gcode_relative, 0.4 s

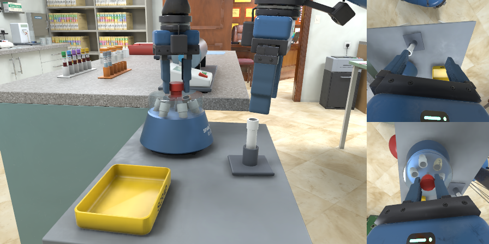R 608 43 141, 0 0 -100, -82 -57 0, 35. L 399 161 162, 6 -1 -100, 0 100 -1, 94. Base. Camera 345 634 271, 37 -88 -31, -92 -38 0

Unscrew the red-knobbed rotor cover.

T1 G91 G1 X-0.4 Y-0.3 Z1.3 A0.0 B0.0 C51.2 S0.1
